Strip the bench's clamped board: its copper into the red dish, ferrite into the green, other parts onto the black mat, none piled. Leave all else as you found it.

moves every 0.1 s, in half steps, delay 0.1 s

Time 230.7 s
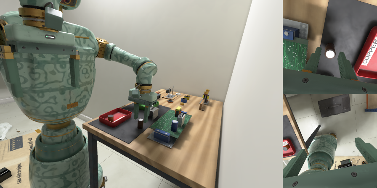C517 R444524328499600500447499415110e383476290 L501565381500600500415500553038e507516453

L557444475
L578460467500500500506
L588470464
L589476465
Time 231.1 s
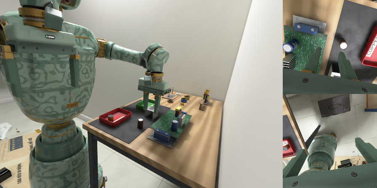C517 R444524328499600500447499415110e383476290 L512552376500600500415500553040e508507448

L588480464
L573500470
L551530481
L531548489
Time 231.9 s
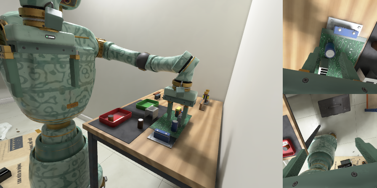C517 R444524328499600500447499415110e383476290 L534560367500600500415500553044e501510432

hold
L498502501
L498500501
hold
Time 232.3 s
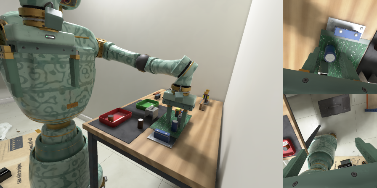C517 R444524328499600500447499415110e383476290 L534562367500600499415500553044e501510432

L500498500500500500469
hold
hold
hold
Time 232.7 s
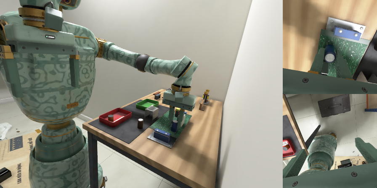C517 R444524328499600500447499415110e383476290 L534562367500600500415500553024e501510432

L500494500
L500484500
L500468500
L497456502
L483464503
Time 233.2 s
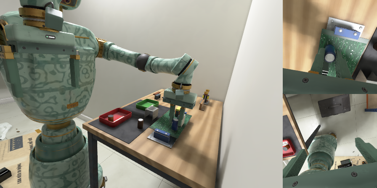C517 R444524328499600500447499415110e383476290 L534559367500600499415500553023e501509432

L463480504
L437496507
L413506510
L398512512
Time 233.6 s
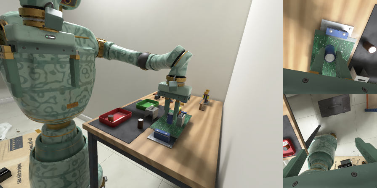C517 R444524328499600500447499415110e383476290 L527554368501600499415501553023e504508437

L393514513
L399520514
L409528512
L431538509
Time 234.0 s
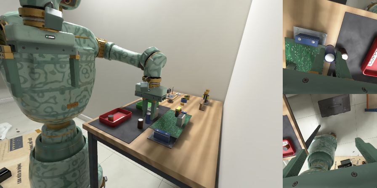C517 R444524328499600500447499415110e383476290 L505558371501600499415501553023e505511443

L456548505
L479546503
L492534502
L498520501
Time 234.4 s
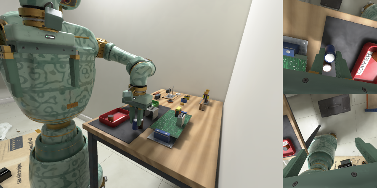C517 R444524328499600500447499415110e383476290 L495568372500600500415500553023e504518444

L498508501
hold
hold
L500500500
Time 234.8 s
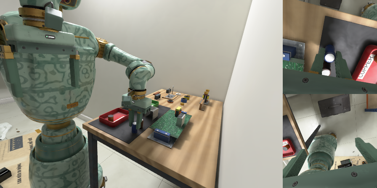C517 R444524328499600500447499415110e383476290 L495570372500600500415500553023e504518444

L500500500500500500515
hold
hold
hold
L498490501e498502501
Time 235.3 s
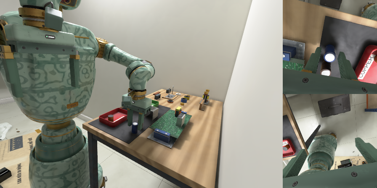C517 R444524328499600500447499415110e383476290 L495570372500600500415500553038e503518444

L500474500
L504452500
L513434502
L535432507
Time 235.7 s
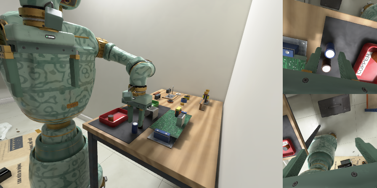C517 R444524328499600500447499415110e383476290 L496563372500600500415500553038e505513444

L564446513
L586464516500500500504
L596476517
L599480518
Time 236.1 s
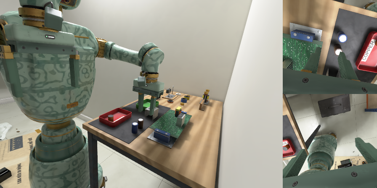C517 R444524328499600500447499415110e383476290 L510552374500600500415500553042e507507447

L600482519
L600484519
L599486518
L586500516
